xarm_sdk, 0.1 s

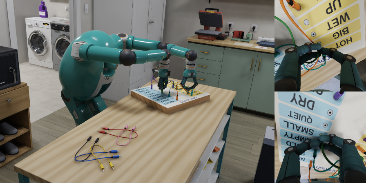R 517 68 77, 1 -1 -100, -3 100 -1, 0, tips 0 -9 130, 12 6 131, -12 4 130. L 665 173 76, 4 0 -100, 77 64 3, 0, tips 0 8 130, 12 -6 130, -12 -5 131. Base. Camera 1202 -1532 705, -45 82 -35, 87 50 6
right.set_servo_cartesian([516.6, 68.1, 77.1, -179.7, 0.5, -178.5])
right.set_gripper_position(0)
right.move_thumb(0.0, -9.1, 129.5)
right.move_index(11.5, 5.6, 130.8)
right.move_middle(-11.5, 4.3, 130.4)
left.set_servo_cartesian([665.0, 172.5, 76.0, 178.2, 1.4, 129.7])
left.set_gripper_position(0)
left.move_thumb(0.0, 8.5, 129.7)
left.move_index(11.5, -5.6, 130.5)
left.move_middle(-11.5, -5.2, 130.8)
base.move(0.0, 0.0, 0.0)

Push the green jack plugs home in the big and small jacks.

right.set_servo_cartesian([516.5, 68.0, 71.3, -179.7, 0.4, -178.5])
right.move_thumb(0.0, -5.1, 129.5)
right.move_index(11.5, 0.6, 130.8)
right.move_middle(-11.5, 1.0, 130.7)
left.set_servo_cartesian([665.0, 172.5, 68.3, 178.2, 1.4, 129.7])
left.move_thumb(0.0, 7.0, 129.7)
left.move_index(11.5, -0.6, 130.4)
left.move_middle(-11.5, -0.7, 130.8)
base.move(-0.1, 0.0, 0.0)
